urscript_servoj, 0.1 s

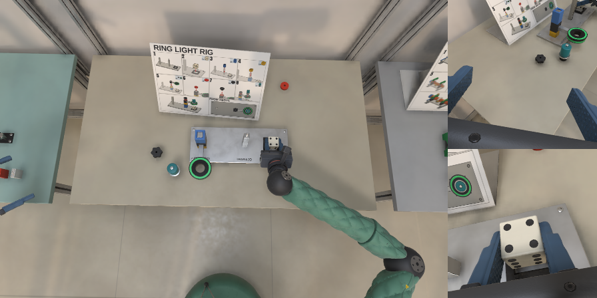R joints 70 44 -71 111 -154 74 67, 894 -158 61, 84 1 -54, 1 -100 0, 39. L joints 31 70 12 102 110 -83 138, 680 595 340, 58 -65 -50, -81 -53 -24, 110. Torso joints 533. Base. Camera 587 29 1106, 25 0 -97, 4 -100 1
servoj([1.2246, 0.7648, -1.2399, 1.9439, -2.6796, 1.2845, 1.1731]) # right
rq_move(164) # right
servoj([0.5483, 1.2184, 0.2014, 1.7757, 1.9174, -1.4475, 2.4016]) # left
rq_move(0) # left
set_torso([0.533])
set_base([0.000, 0.000, 0.0000])

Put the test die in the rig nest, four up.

servoj([1.2204, 0.7635, -1.2413, 1.9401, -2.6756, 1.2845, 1.1705]) # right
rq_move(187) # right
set_base([0.000, 0.000, -0.0001])
